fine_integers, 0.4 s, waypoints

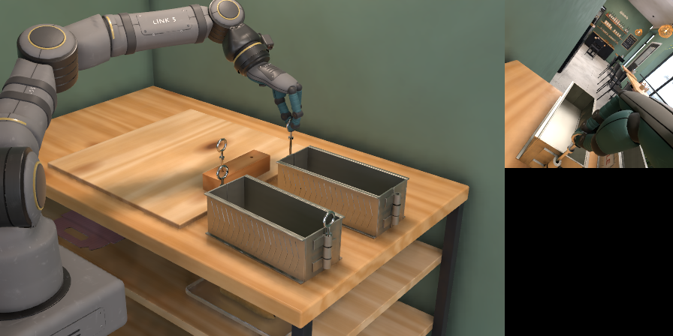R 568 -89 131, 11 -21 -97, -14 -97 19, 0, tips 12 34 104, 18 41 105, 3 44 105. Base. Camera -358 -805 600, 68 59 -43, 66 -75 0
56830,-8882,13100,29292,-1864,1840,0,1185,3435,10448,1776,4125,10521,349,4439,10499,0,0,0

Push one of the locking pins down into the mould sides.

56759,-8923,10127,29295,-1866,1832,0,1299,4039,10254,1728,3760,10389,353,4335,10459,13,-7,0
